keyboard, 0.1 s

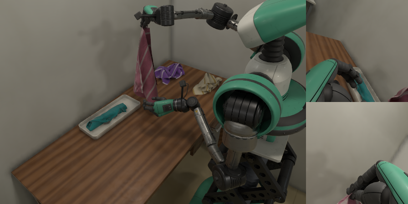R -52 398 1056, -31 81 49, -18 -56 81, 0, tips 16 46 125, 27 48 125, 6 47 125, -10 43 56, -22 42 51. L -42 717 913, -56 30 77, 81 0 59, 32, tips 15 -23 124, 24 -71 125, 6 -71 125, -10 -40 66, -21 -39 59. Base. Camera 1708, -2 62 78, 100 4 0

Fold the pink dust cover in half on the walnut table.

L> a2 r1 w8 i1 e1 j1 x6 thumb 0 -3 -1
